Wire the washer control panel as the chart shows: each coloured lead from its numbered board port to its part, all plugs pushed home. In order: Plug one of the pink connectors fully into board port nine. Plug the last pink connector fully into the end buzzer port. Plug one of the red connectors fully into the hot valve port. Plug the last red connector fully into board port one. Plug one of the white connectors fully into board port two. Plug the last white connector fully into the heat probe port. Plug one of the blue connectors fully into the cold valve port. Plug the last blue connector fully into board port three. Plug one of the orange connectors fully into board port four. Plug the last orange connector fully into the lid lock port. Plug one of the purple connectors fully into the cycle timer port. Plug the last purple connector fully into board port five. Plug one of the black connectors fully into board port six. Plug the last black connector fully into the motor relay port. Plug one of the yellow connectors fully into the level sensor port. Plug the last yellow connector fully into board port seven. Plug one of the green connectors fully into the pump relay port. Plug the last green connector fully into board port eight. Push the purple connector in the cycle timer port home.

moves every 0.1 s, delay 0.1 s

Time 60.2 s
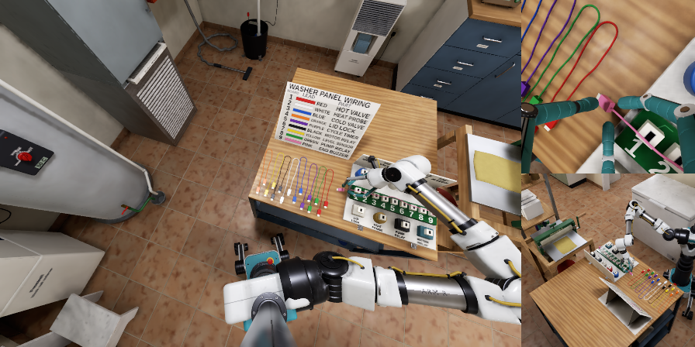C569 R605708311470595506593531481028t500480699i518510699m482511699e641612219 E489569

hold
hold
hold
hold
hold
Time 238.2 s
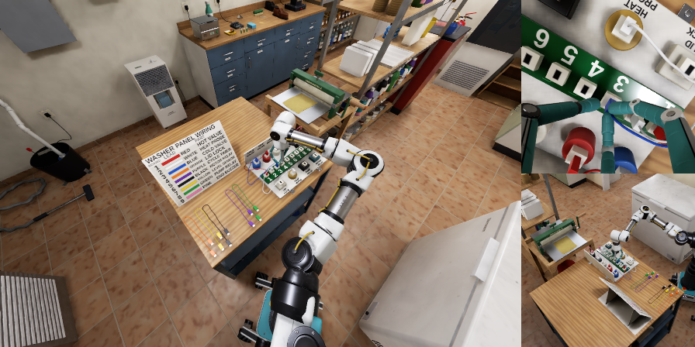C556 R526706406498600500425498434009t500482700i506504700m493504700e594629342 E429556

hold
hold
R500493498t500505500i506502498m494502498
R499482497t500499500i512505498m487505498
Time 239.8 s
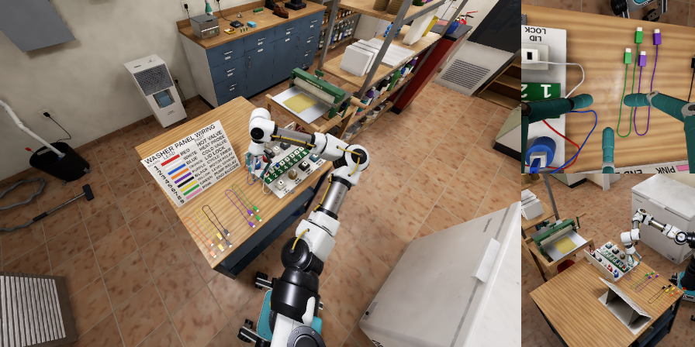C556 R493685366494596474403488480044t500472700i524514699m475514699e582630349 E429556

R454505450486522482500
R468503464490516486500
R480501475494510489500
R484500480496508491500e467536511
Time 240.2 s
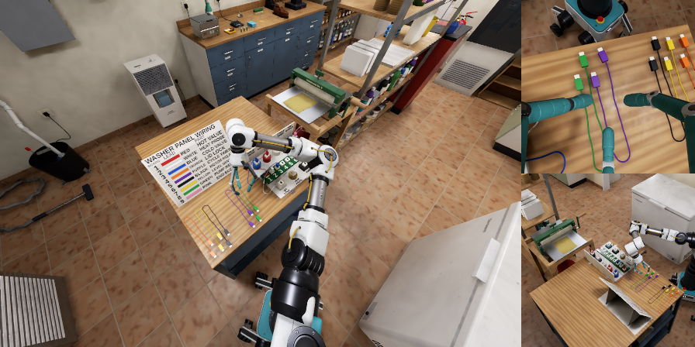C556 R478687348504591459400507506044t500472700i524514699m475515699e563646361 E429556

R485501482497507492500e470524508
R484501482497506492500e473513506
R484500482497506492500e475506505
R483500481497506491500e474503504
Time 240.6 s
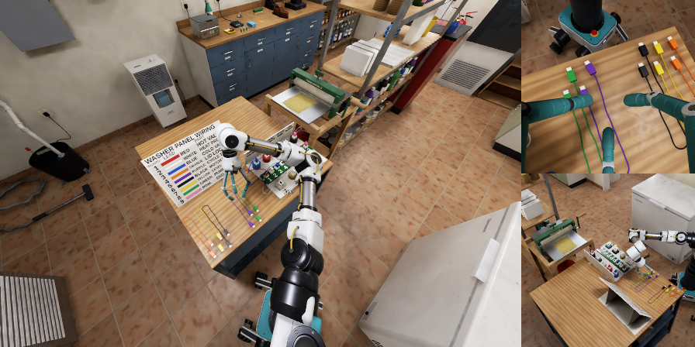C556 R473687342509589454402517514044t500472700i524514699m475515699e552655364 E429556

R480501478498507488500e469499504
R477501474498509485500e464496504
R474502471499509483500e459495503
R473502469499510482500e455495501
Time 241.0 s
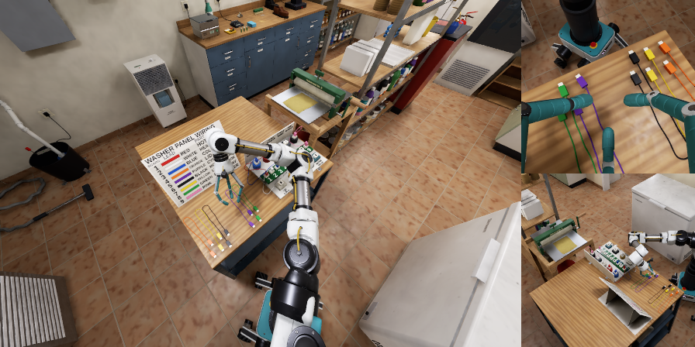C556 R468688335516586451406529520044t500472700i524514699m475515699e543656365 E429556

R466503461501511477500e443491499
R456505450504514470500e423485493
R447512443507514465500e409481486
R445519441510513465500e407486479
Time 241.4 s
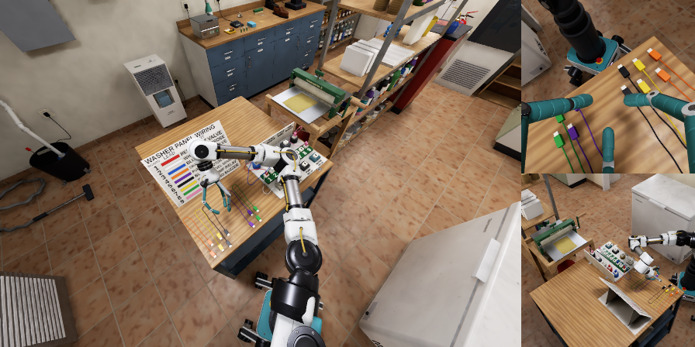C556 R458689324530580448419550531044t500472700i524514699m475515699e525653365 E429556

R456529448510510472500
R466540459509507481500
R476547470505504490500
R483551478503502496500
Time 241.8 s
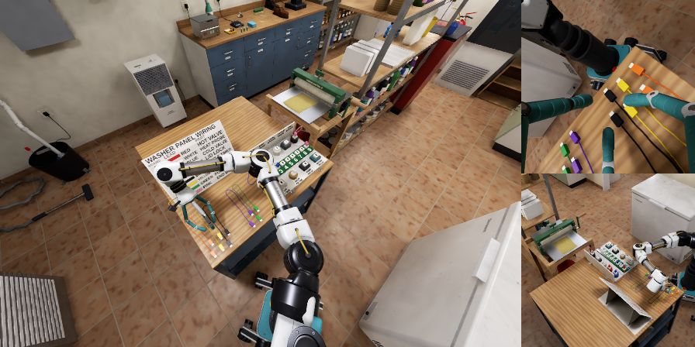C556 R445696308550571451445570545044t500472700i524514699m475515699e500650358 E429556

R488548483
R490543487
R494530490
R497517494
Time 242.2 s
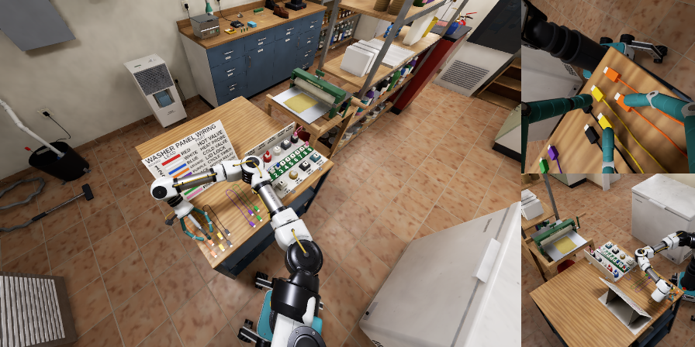C556 R441712302553570452448571548044t500472700i524514699m475515699e493656355 E429556

hold
hold
hold
hold
R502501498t500505500i498498501m502498501
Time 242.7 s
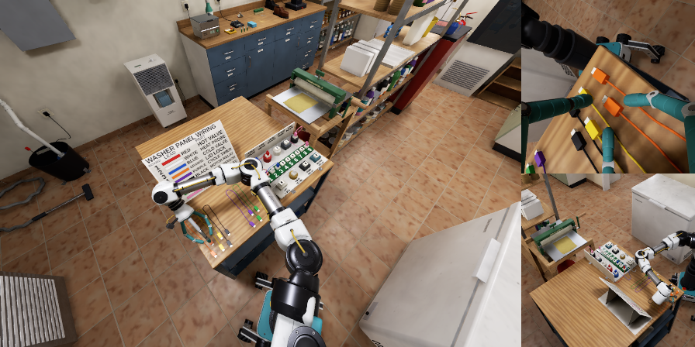C556 R440716300552571452448571548044t500472700i524514699m475515699e492658355 E429556

R503504496t500506500i497498501m503498501
R505507494t500506499i496498500m504498500e502501501
R506510494t500506500i495497500m505497500
R506510495500501500500t500505500i495497500m505497500
